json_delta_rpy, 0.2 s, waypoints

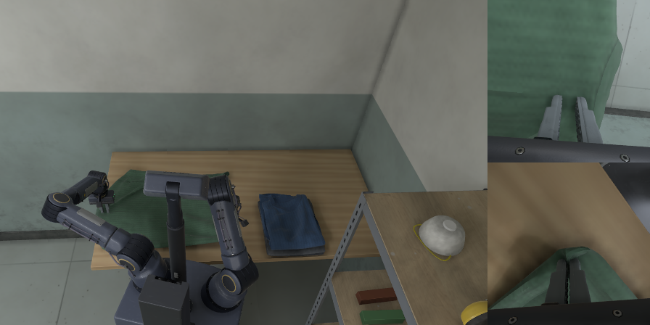R 381 -89 66, 0 1 -100, -94 33 0, 2. L 397 523 14, 0 -1 -100, -32 95 -1, 16. Base. Camera -716 -264 1603, 71 9 -70, 20 -98 8

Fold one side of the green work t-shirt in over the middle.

{"right": {"position": {"x": -0.5, "y": -23.5, "z": 1.0}, "rotation": {"roll": -0.3, "pitch": 0.3, "yaw": -14.9}, "grip": 0.00}, "left": {"position": {"x": -0.9, "y": 0.9, "z": -2.2}, "rotation": {"roll": 0.2, "pitch": 0.1, "yaw": 0.1}}, "base": {"forward": 0.2, "left": -0.7, "turn_left": 0.0}}
